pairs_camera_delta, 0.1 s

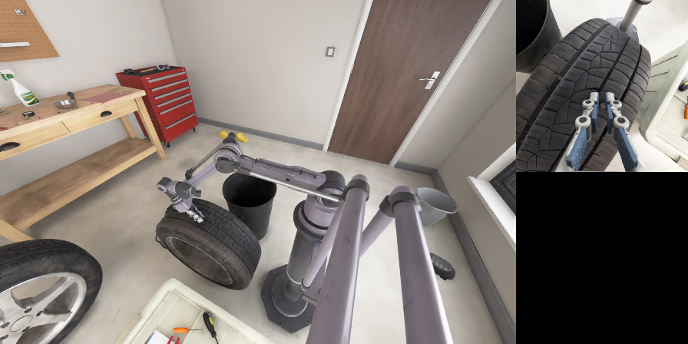R -289 224 848, 42 73 54, 11 55 -83, 10. Camera 1396, 0 -76 -64

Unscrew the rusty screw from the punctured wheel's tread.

position x=-1 y=+3 z=+4
